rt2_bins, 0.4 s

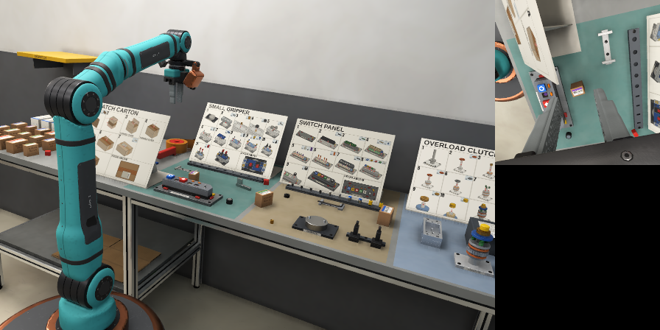R 567 50 328, 0 0 -100, 100 8 0, 38. Base. Camera -685 -907 601, 85 42 -32, 47 -88 9

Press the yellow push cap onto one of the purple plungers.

0 128 128 128 128 128 128 167 120 233 129
